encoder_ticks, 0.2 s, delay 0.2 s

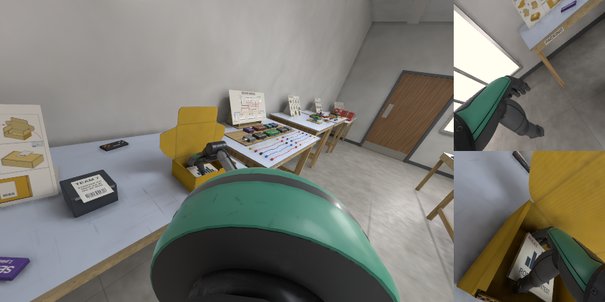R joints -14 40 61 94 42 -70 -12, 298 -729 808, -6 -17 -98, 84 -54 4, 96, tips 15 -13 123, 21 105 124, 4 104 125, -13 104 121, -28 99 105. L joints -18 34 70 123 89 -100 -41, 288 476 908, 8 -4 -100, -86 50 -8, 83, tips 14 2 124, 21 -96 125, 4 -96 125, -12 -96 121, -28 -97 106. Torso joints 187. Base. Head -78 23. Camera 109 -91 1264, 11 -90 -43, -96 -20 19
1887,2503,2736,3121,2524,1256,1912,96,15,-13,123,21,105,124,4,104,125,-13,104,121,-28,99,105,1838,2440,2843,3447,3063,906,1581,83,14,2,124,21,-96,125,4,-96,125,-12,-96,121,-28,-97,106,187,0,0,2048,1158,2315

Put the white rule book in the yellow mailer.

1888,2500,2730,3115,2521,1263,1910,87,15,9,126,21,93,127,4,99,126,-13,103,122,-28,100,105,1838,2440,2843,3447,3063,906,1581,83,14,2,124,21,-96,125,4,-96,125,-12,-96,121,-28,-97,106,187,0,0,2048,1159,2315
